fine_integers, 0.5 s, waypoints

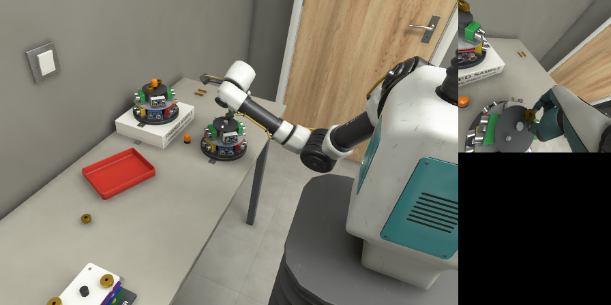R 468 -457 123, 0 0 -100, 32 -95 0, 6, tips 15 33 124, 15 62 125, 7 45 63, -10 43 56, -22 42 51. Base. Camera 148 464 737, 25 -74 -63, -92 -38 7
46800,-45730,12271,-30979,-5104,24,556,1450,3279,12368,1545,6163,12528,680,4507,6252,-1034,4311,5599,-2195,4214,5094,0,0,0

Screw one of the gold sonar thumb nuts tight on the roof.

47228,-45969,12316,-28244,-13709,46,1646,1365,2473,12413,1502,6921,12577,680,4507,6452,-1021,4217,5812,-2195,4164,5296,7,7,-1
